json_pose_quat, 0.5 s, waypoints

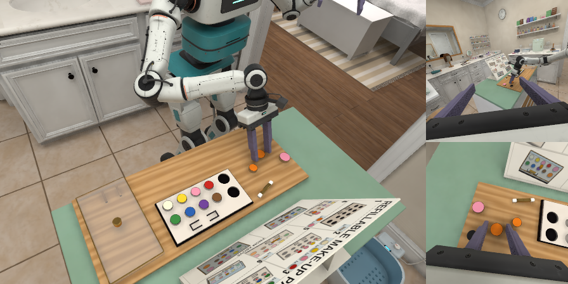R 537 -251 34, 41 -4 -91, -9 -100 0, 50. L 393 249 338, 49 -85 -19, -87 -49 -2, 128. Base. Camera 765 -779 706, -41 50 -76, 68 72 10
{"right": {"position": [0.537, -0.251, 0.034], "rotation": [0.010, 0.976, -0.046, 0.211], "gripper": 0.050}, "left": {"position": [0.393, 0.249, 0.338], "rotation": [0.314, 0.662, -0.393, 0.555], "gripper": 0.128}, "base": [0.000, 0.000, 0.000]}

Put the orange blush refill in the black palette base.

{"right": {"gripper": 0.000}}
